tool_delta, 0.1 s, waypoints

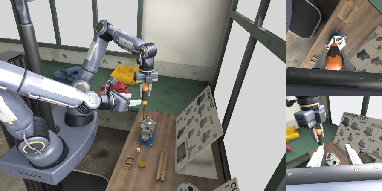R -19 444 732, 69 30 66, 69 0 -72, 54. L 34 498 882, 0 100 0, 95 0 31, 33. Base. Camera 757, 3 50 87, 100 -5 0

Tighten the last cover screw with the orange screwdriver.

R500500500500500499500 L498498500500500440467 B500501500
